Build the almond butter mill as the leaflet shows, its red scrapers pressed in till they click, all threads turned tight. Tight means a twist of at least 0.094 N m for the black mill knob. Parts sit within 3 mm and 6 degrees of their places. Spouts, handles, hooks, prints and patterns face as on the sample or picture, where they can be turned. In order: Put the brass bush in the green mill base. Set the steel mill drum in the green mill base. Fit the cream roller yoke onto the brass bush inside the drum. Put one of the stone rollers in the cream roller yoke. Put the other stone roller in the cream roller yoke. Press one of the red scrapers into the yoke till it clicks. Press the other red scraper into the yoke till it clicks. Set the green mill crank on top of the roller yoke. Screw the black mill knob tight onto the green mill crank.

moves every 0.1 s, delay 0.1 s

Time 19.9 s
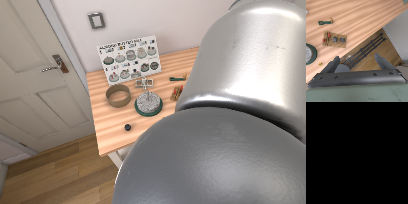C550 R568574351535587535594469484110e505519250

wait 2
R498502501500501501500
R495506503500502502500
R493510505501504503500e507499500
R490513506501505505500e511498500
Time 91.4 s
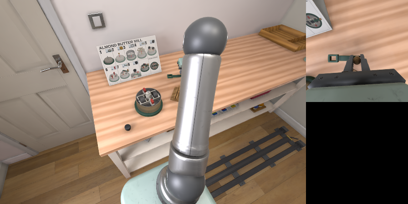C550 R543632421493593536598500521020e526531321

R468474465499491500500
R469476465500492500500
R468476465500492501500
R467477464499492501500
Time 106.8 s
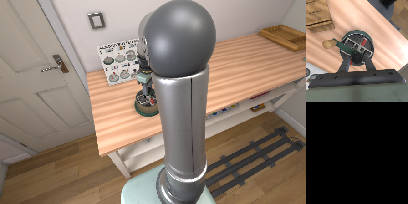C550 R491624373500600500464500407042e506521296

R500500500500445500500
R500500500500445500500
R500500500500446500500
R500499500500446500500
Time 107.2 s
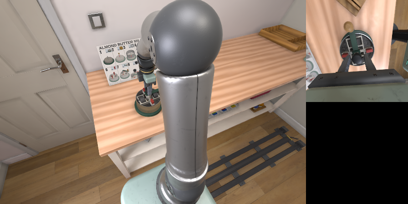C550 R491624373500600500545500411042e508521296

R500499500499445500500
R500500500499445500500
R500501500500446500500
R500500500500446500500
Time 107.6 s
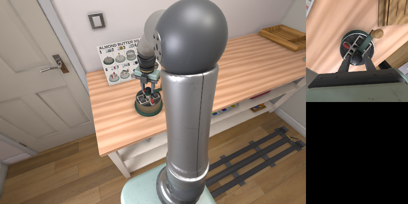C550 R491624373500600500599500483042e511520296

R500499500500446500500
R500500500500446500500
R500500500500446500500
R500500500500445500500
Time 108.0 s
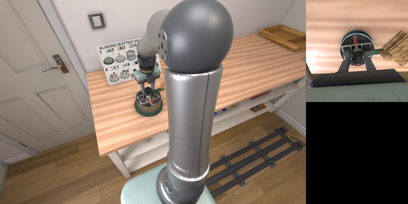C550 R491624373500600500585500553042e512520297

R500500500500445500500
R500500500500446500500
R500500500500446500500
R500500500500446500500
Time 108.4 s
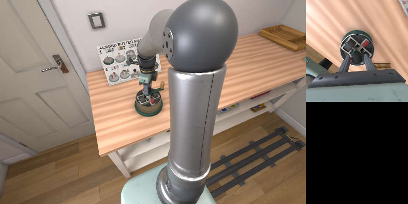C550 R491624373500600500508500600042e514520297

R500500500500445500500
R500500500500445500500
R500499500500448500500
R500499500500457500500
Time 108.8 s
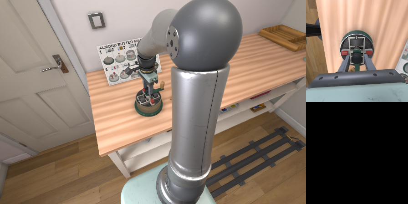C550 R491624373500600500439500579042e515520298

R500500500500468500500
R500500500500483500500
R500500500500495500500
hold
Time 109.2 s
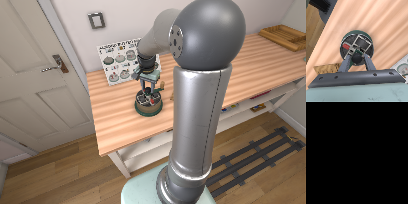C550 R491623373500600500408500540042e516520298

R500500500500500500460
R500500500500500500460
R500500500500500500469
hold
